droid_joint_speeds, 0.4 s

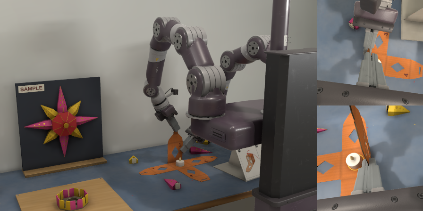R joints -6 59 43 63 84 50 19, 450 21 54, 1 77 -64, 100 0 1, 1. L joints -2 38 29 92 61 38 37, 448 59 161, -1 -53 -85, -100 0 1, 0. Torso joints 810. Base. Camera -966 950 655, 85 -48 -23, -50 -87 0

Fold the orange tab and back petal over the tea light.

[0.00, 0.01, -0.01, 0.00, -0.01, 0.00, 0.01, 0.96, 0.00, -0.08, 0.20, 0.09, 0.26, -0.09, -0.31, 1.00, 0.000, 0.000, 0.000, 0.000]
